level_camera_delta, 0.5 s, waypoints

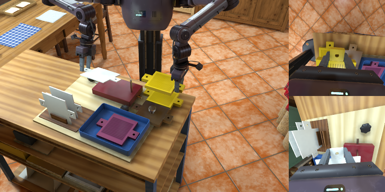R -323 867 1196, -15 94 -30, 43 34 84, 43. L 155 888 1057, 0 100 0, -45 0 -89, 44. Base. Camera 1052, -1 67 75, 100 2 0

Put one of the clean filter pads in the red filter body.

R570519536534500483489 L501500500500500501489 B500500500
